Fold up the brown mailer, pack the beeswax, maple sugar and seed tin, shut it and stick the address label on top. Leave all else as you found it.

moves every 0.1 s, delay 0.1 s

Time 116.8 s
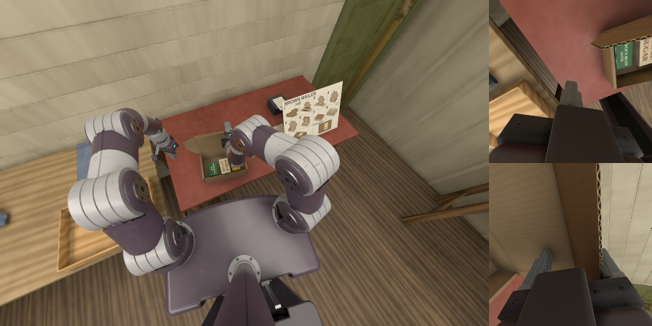C562 R478670388478522595495402522070e504594316 L409681356500600500597500474000e426575310

R507510489514499503524
R515494485494500498500
R522478482477500495500 L502499499
R531480484468500500500
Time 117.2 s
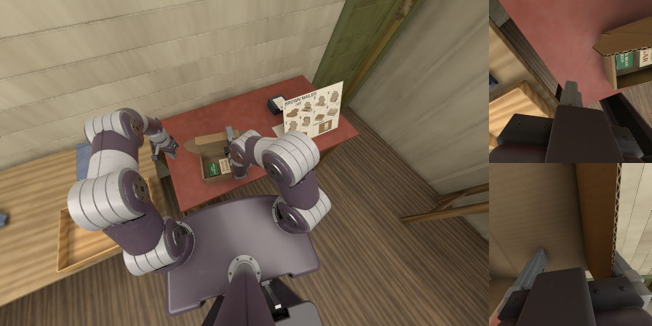C563 R481672383477512597497401512094e504598314 L410682355500600500597500474000e426575309

R540491492463501509500
R545499498460506514500
R546501500459513513460
R546502501460522510460
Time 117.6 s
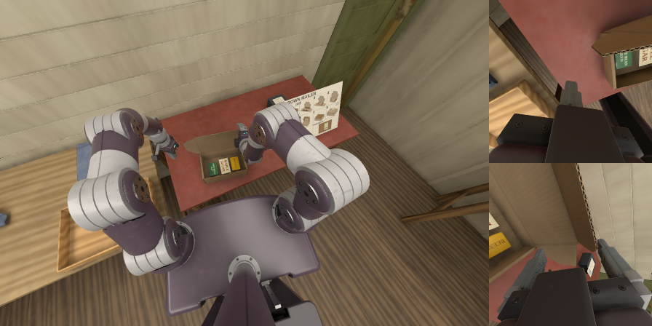C562 R495667380475556579506419559094e519570313 L409681356500600500597500474000e426575310

R546503502462528506460
R541506505465530503460
R535510509468528502460
R532514515469528501485 L499499503501500499500
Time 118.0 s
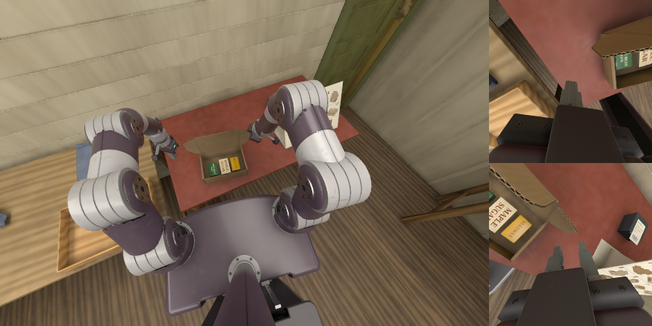C563 R514670382491591541545466583003e529561321 L409681355500600500597500474000e426575310

R529519521468529499500 L496499515501500495500
R520520526471526499500 L493498526502500491500
R506515530481515505500 L491498531502500489500
R493508529491505511500 L493498531503499489500
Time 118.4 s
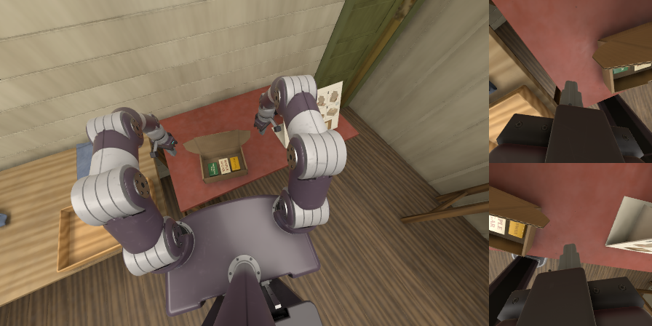C563 R524678391497600501574501567000e531576340 L407681363509600502596492474000e421580313

R483504524496501513500 L499499530503499490500
R476504519498500514500 L508500528504499490500
R471506511498500514500 L517502524504500489500
R472507504498500513500 L521502517503500490500
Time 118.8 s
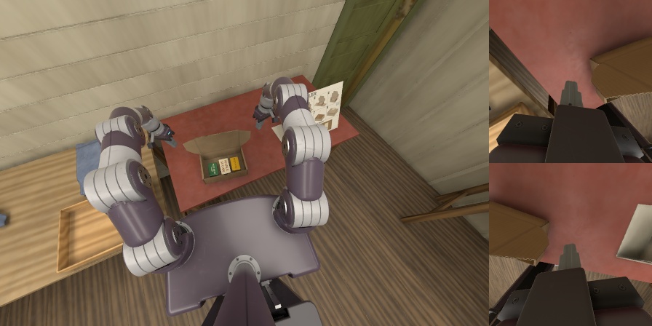C563 R518680401481598495574518565000e533585345 L408681374522598505595480474000e418588317

R483504500500500508500 L514501508
R494500499
hold
hold
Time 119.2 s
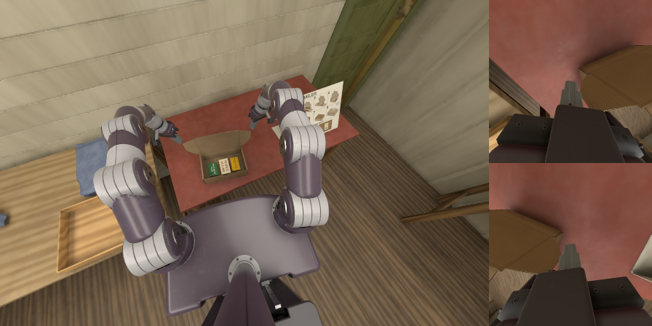C563 R511682402470595493571527564000e532589347 L413682379530595507593473474000e418590320

Re500496507 Le498499503
hold
Re500497506
hold
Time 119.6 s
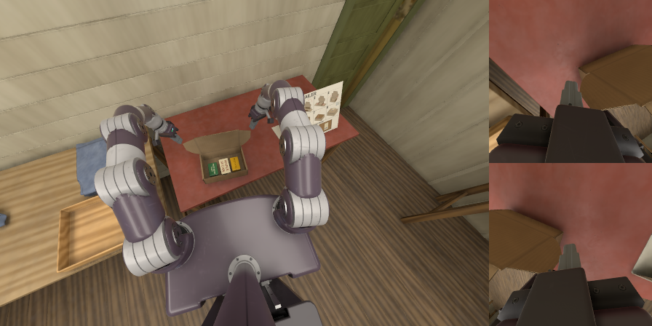C563 R511682402470595493571527565000e532589348 L413682379530595507592473474000e418589321

R499499492 L505499494
R497499484500500500500e498487497 L511499489e502499499
R500499474 L514498480
R505499467 L512499470
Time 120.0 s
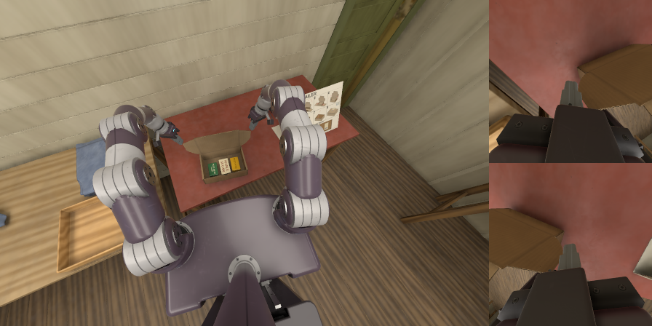C563 R510683399470595493571527565000e532586347 L415682377530595507592473474000e419588320

R506500464499502501500 L512501466500498498500
R503502466497505503500 L513502468499495496500
R497503470496505505500 L517503474499495494500
R490503475496503508500 L521503482500497491500
